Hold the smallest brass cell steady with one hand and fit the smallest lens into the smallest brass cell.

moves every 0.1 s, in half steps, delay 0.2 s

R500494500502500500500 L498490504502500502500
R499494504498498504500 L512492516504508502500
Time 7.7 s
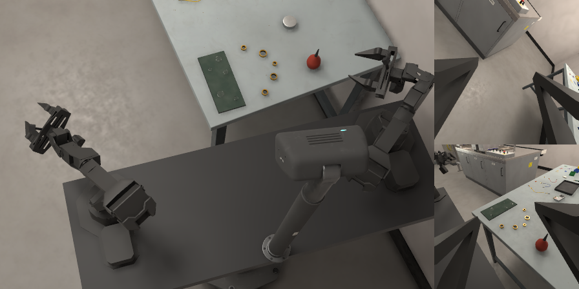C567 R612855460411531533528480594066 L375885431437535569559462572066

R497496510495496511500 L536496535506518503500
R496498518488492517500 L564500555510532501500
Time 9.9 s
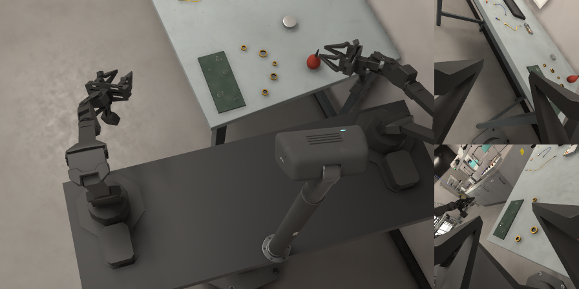C567 R593878486409525534542548577060 L444893474546539580588469464055

R457536535484520482500 L582504539496550514497
R457536533488518480500 L580502538498550514500
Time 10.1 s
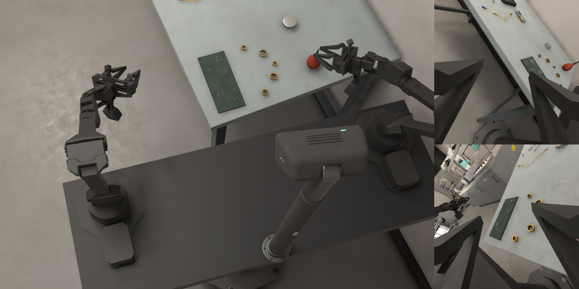C567 R590882488413531537549551571057 L450894477556542572583470453055

R460536531493516477500 L580502538498548516497
R460536529497514475500 L580500540498548516500
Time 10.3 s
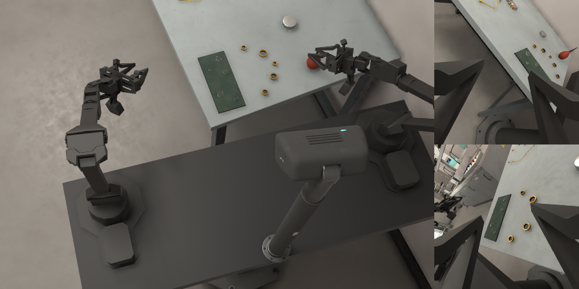C567 R587887491418540541557550565057 L458896481565547561576472441051

R460534529499514474500 L580500540500548518500
R460532527503512474497 L578500538499546520500
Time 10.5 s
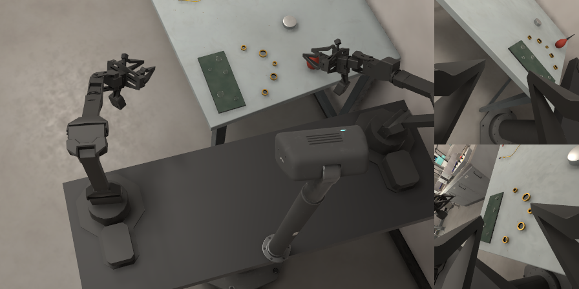C567 R584892493423547543563546562057 L464897484570550551569474432051

R463528523505510474500 L576500536501544520500
R467520522507508479500 L571500531501540520500
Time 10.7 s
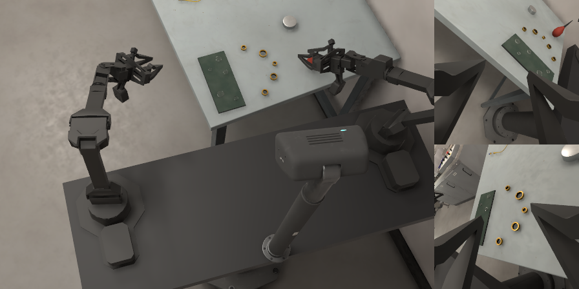C567 R581895494429553545569541560054 L470898486573555542561477424051

R469512520508506485500 L559500524504534517500
R474510517506506487500 L548498520504526515500
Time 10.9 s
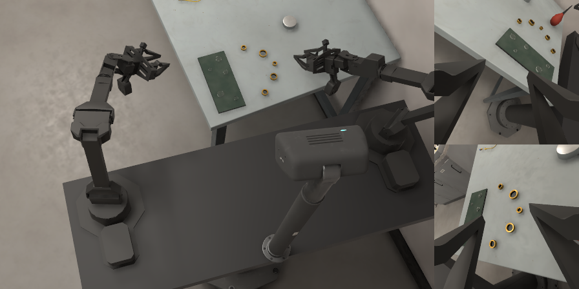C567 R580898495432556547572537559054 L475899488573558535555479419051

R476510513506504487500 L540496517504522513500
R476510511504504484500 L540494519504520513497
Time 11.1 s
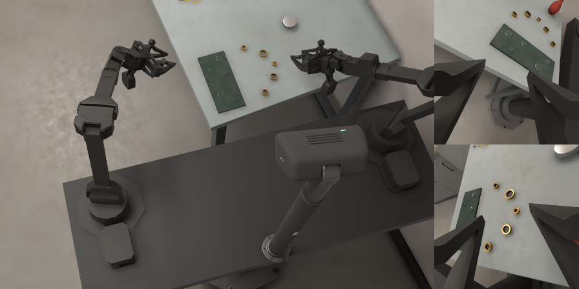C567 R578900497436559549575532558054 L480900490573562528548482414051

R472514515506506483500 L554496521504526517500
R468520516507510479500 L567502525505532523500
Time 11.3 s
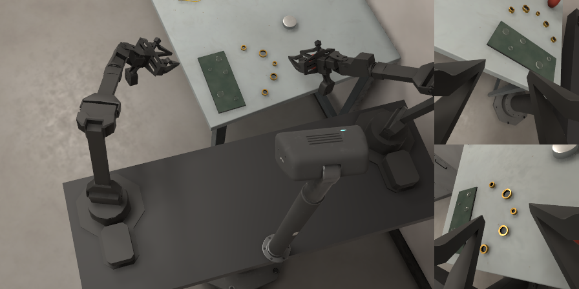C567 R577902497439561550576528559054 L481900490572564525545483412049

R463526518507512479500 L581506527508536529500
R461528517509512475497 L587508525510538534500
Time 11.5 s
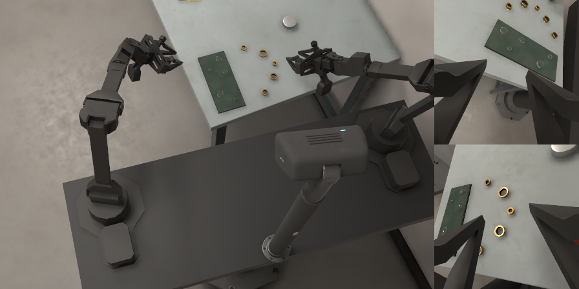C567 R575905498446565553580520556054 L487902493570569518538487408048

R461530517509514477500 L587510525512536534500
R462532515509516477500 L584512523512532536500
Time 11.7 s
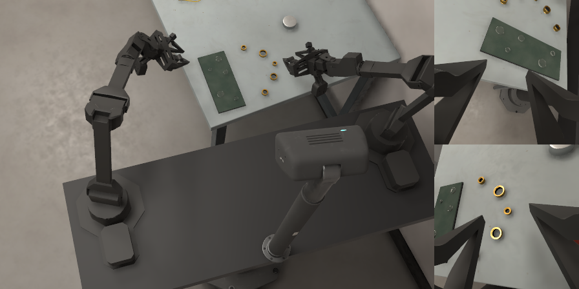C567 R573908499451568555582515555052 L492903494566574514531490406048

R464528514508516481500 L572514519510526532497
R468522512508514485500 L559514514509522527500
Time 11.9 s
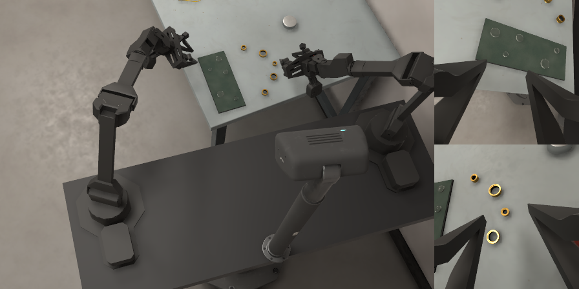C567 R570911500458570558585508552051 L499906496559580510523495403048

R477510509 L539506509508514519500
R483500506504506497500 L521498507507508511500
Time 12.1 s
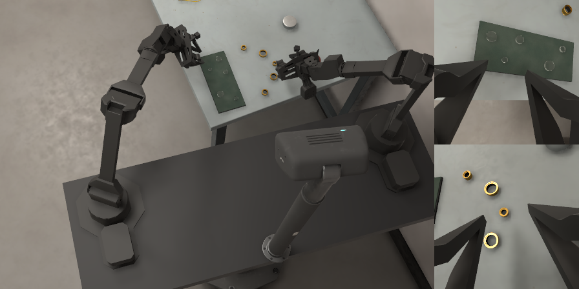C567 R568914501465571561588501548051 L505908496553585507517498401045

hold
hold
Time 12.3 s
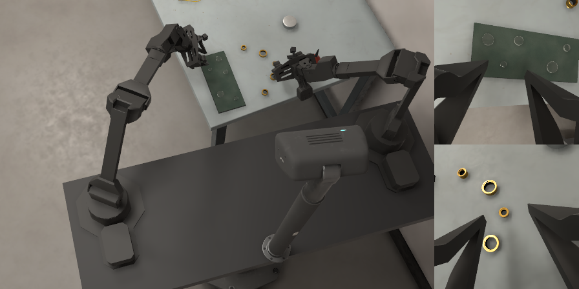C567 R568916501468571562589499546051 L507910496549587506514499401045

hold
hold
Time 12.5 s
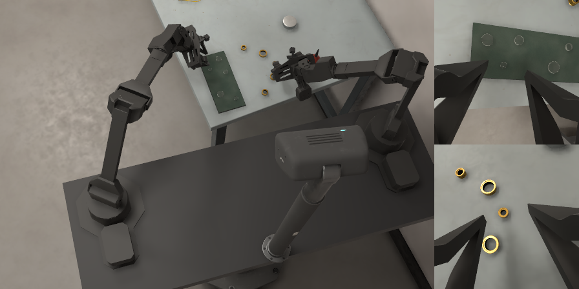C567 R568916501469571563589498546051 L507910497548587506514500401045

R487514504499498504486 L512518504504504499488
R487542506497498506477 L522552503504506497479
R485556508495498507500 L526574501504506497500
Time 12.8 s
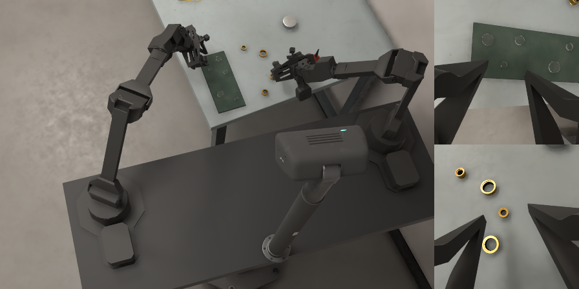C567 R568917501469571563589499546040 L507911497548587506513500401045

R489554509495498505500 L524574499504504497500
R493536505 L518548500
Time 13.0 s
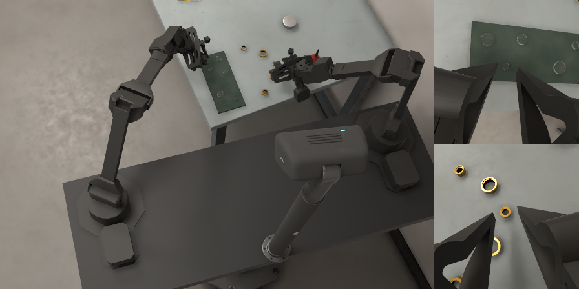C567 R566922502467572561589503545028 L509919497549587506511501401024

R496518503 L512522502504502499500
hold
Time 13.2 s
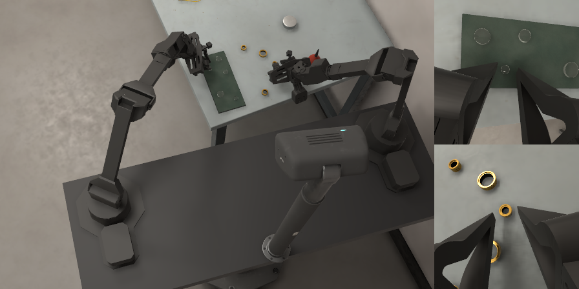C567 R565926502466572560589503546028 L510924497549587506510502401024

hold
hold
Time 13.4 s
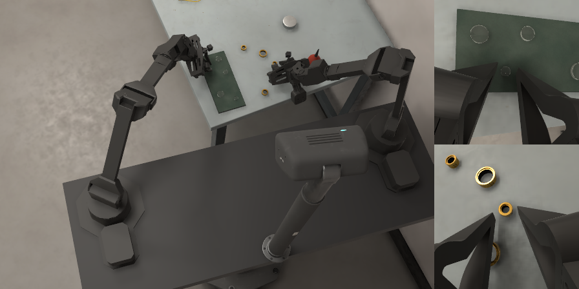C567 R565926502466572560589503546028 L510925497549587506510502400024

hold
R497500506502500502495 L505494505
R497504510504502501500 L505496507
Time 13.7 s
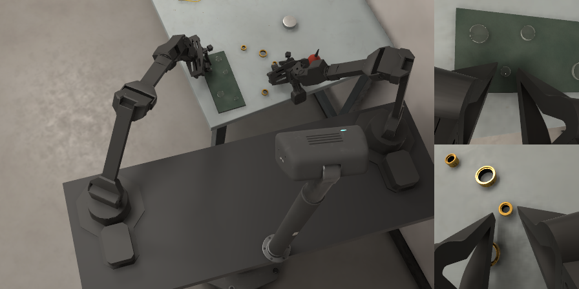C567 R565926502466572560589503546028 L510925497549587506510502400024

R497504510 L507496507
L507490507504500497500
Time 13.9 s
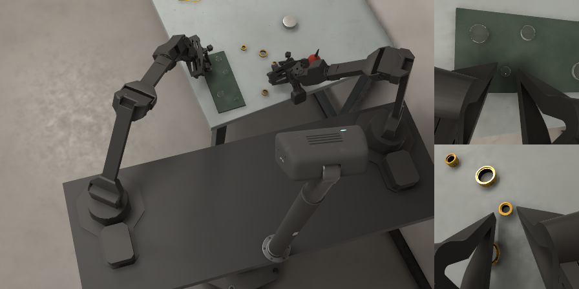C567 R565927502466572561589503546023 L510926496549587506510501400024

hold
L507488507
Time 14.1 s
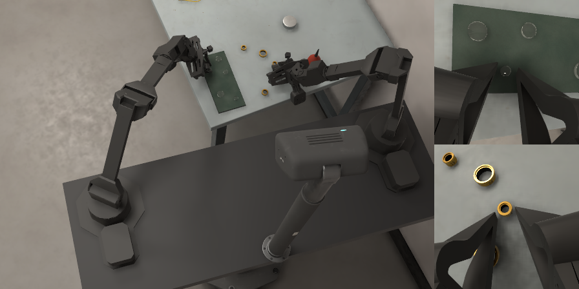C567 R565927502466572561589502546023 L510926496549587506510501400023

hold
hold
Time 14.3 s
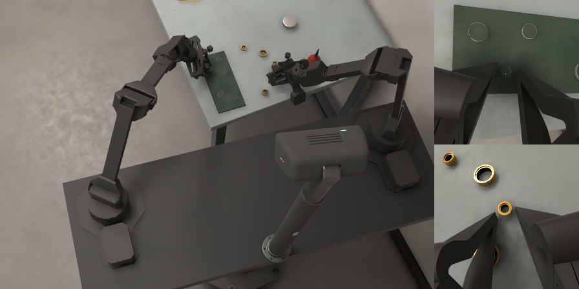C567 R565927502466572561589502546023 L510926497549587506510502400024

R493478509505500505500 L505466505506500497500
R491460511507500507500 L507448505
R491458511 L507444505509500495500
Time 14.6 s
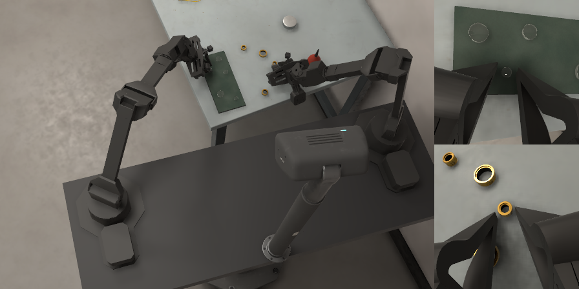C567 R565927503466571561589502546023 L510926497549587506510502400023

R491460509 L507448505
R493482507503502504500 L507466507506500497500
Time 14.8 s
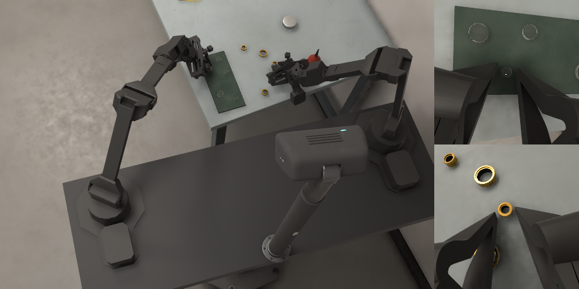C567 R565927503466571562589502546023 L510926497549587506510501400024

R497502508502502502500 L505488507504502499500
R497506506 L505492507
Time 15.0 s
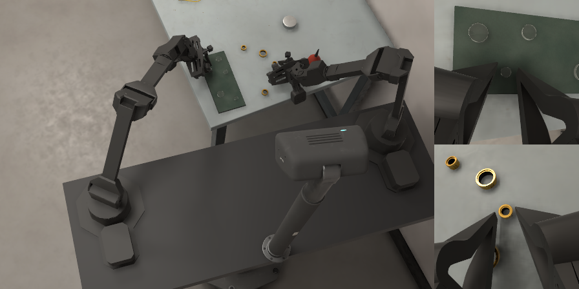C567 R565926503466571562589502547023 L510925497549587506510501400024

hold
R497500506502500500500
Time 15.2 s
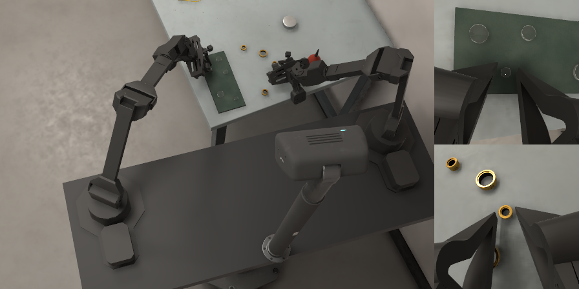C567 R565926503466570562589502546023 L510925497549587506510501400024

hold
hold
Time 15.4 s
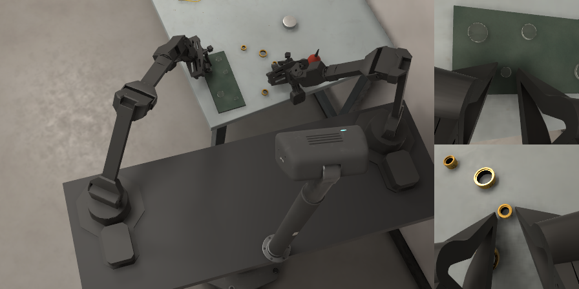C567 R565927503466570562589502546023 L510926497549587506509501400023

R498494504502500500495 L505484507504500499495
R497492506 L505480507
R497492506 L505478507504500499495
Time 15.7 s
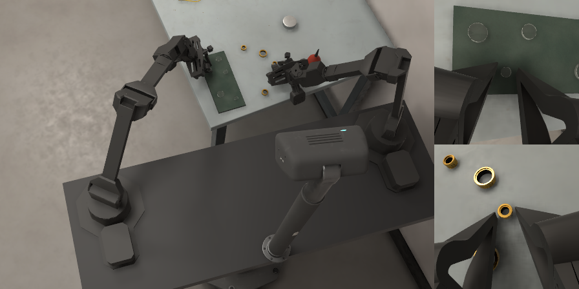C567 R565927503466570562589502546023 L510926497549587506509501400023

R497492506502500500495
L505478505504500499496
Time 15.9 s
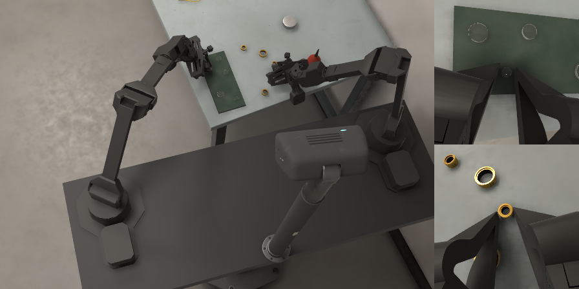C567 R565927503466570562589501547018 L510926497549587506509502400014

hold
L505478505504502499497
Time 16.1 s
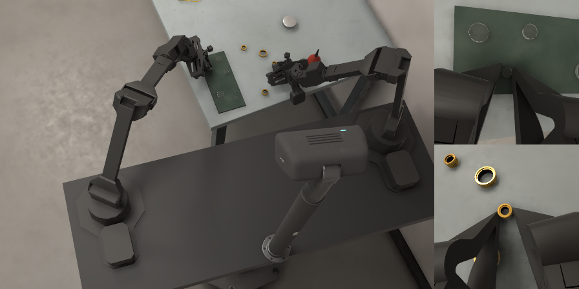C567 R565927503466571562588501547017 L510926497549587506509502400011

R499492506502502502495
hold
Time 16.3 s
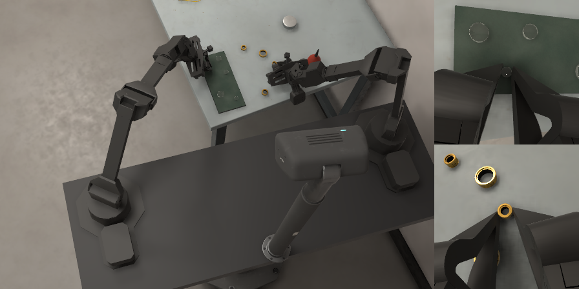C567 R565927503466571562588501547017 L510926497549587506510502400011

hold
R498478504504490499500 L515454508507500495500
R496466501508478497500 L523430507509500491500
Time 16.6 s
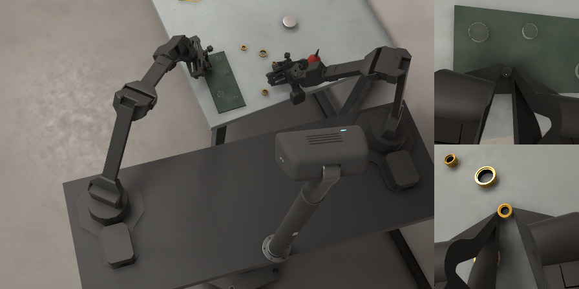C567 R565927503466570562589502546017 L510926497549587506509501400011

R494458497511466493500 L531422506509500489500
R493454495511460495500 L540422505510500487500
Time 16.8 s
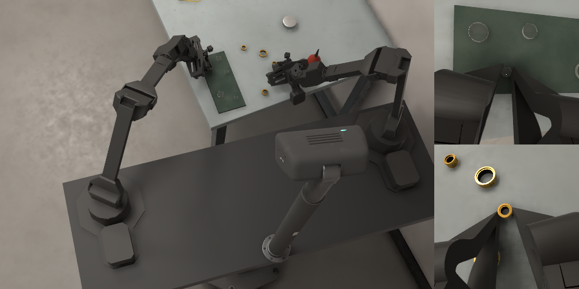C567 R565927503466571562587500549016 L510925497549587506509501400011

R489456493509456495500 L544436504510500487500
R483460490506456499500 L548454502507500489500
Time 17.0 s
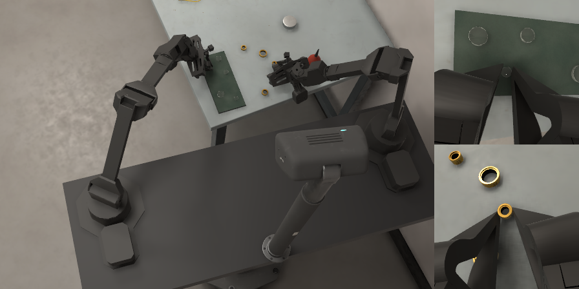C567 R564926502462570560582496557016 L512924496550586506510501400011

R473456489497458508500 L548462502507500489500
R461452487490464517500 L550464504507498489500
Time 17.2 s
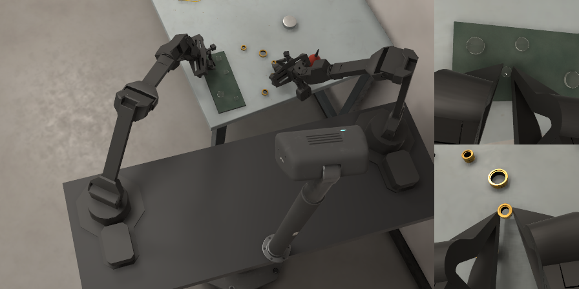C567 R564924502456570556574493567016 L515922496552585506510501400011

R459460487485470520500 L544470504
R465472489482478518500 L538474505505498491500
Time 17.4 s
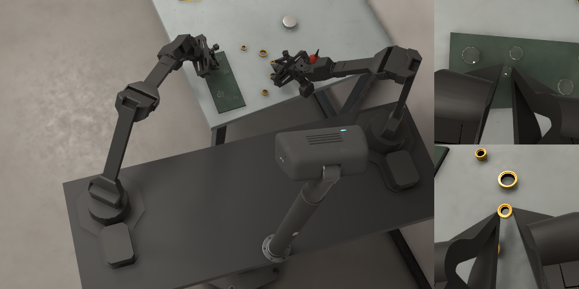C567 R562923500450571549566494575016 L518921496554584506510501400011

R469482488480484514500 L534476504
R471490488478484513500 L533476506505500491500
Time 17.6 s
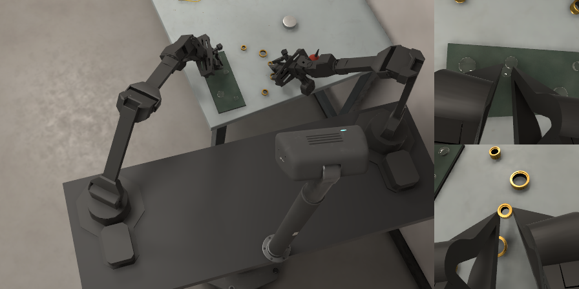C567 R559922498443572539559503581016 L522920495555583507510502401011

R468494484474482515500 L540476503505500491500
R462496481474474515500 L546476502505500491500
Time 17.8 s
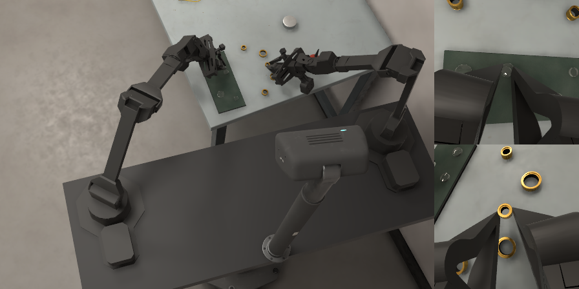C567 R557922497439572532556510582016 L524920495556582507510502401011

R462496481478468513500 L551478498505500489500
R464498485485462510500 L553478499505500489500
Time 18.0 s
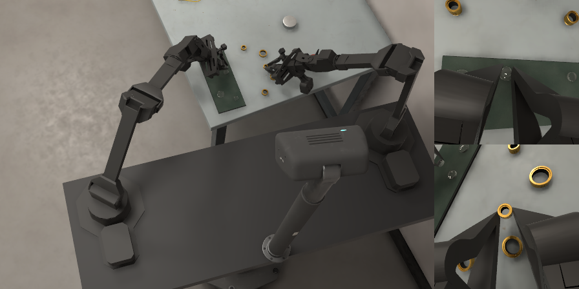C567 R555923495435573522550518585016 L526919495558581507510502401011

R469498490495458507500 L553480499505500489500
R474498495505456505500 L550480500505500489500
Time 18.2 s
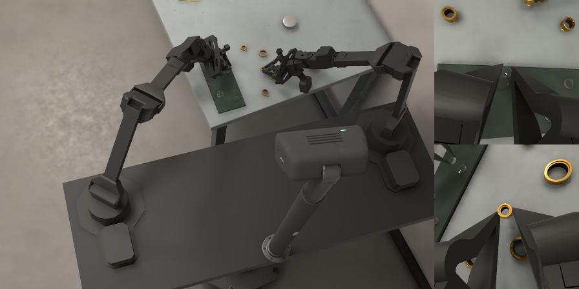C567 R554923493433572514543523587016 L529919494559580507510502401011

R478498497514456504500 L550480500505498489500
R482500498516456502500 L550480500505498489500
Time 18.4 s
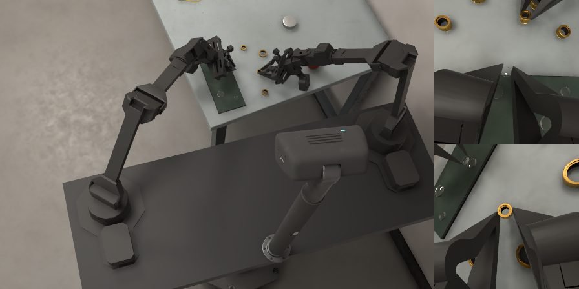C567 R552924492431572505532525591016 L532919494561579508510502401011

R486502500518458502500 L550482500505498489500
R488502502520458503500 L550484500505500489500
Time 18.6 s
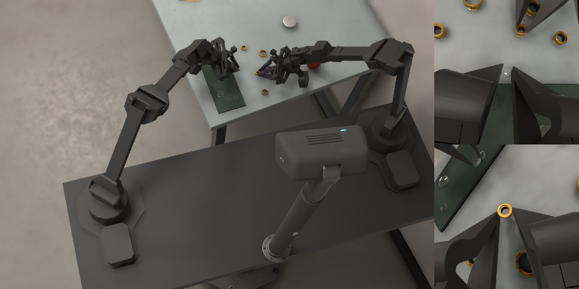C567 R551925491430572498520522596016 L536920493562578508510502401011

R491502505522458503500 L550486502505500489500
R491500505520460503500 L548486504
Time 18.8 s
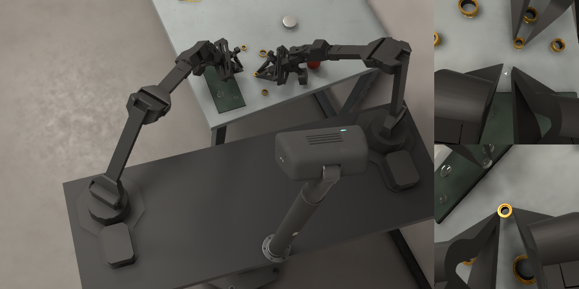C567 R550927490431572493508517598016 L539920493564577508511502401011

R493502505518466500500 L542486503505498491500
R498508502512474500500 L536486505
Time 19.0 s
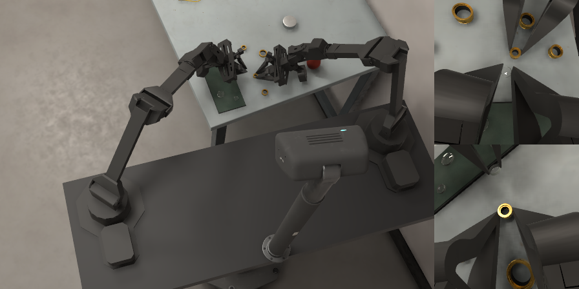C567 R550927490432573489496511599017 L542921493565575509510502401011

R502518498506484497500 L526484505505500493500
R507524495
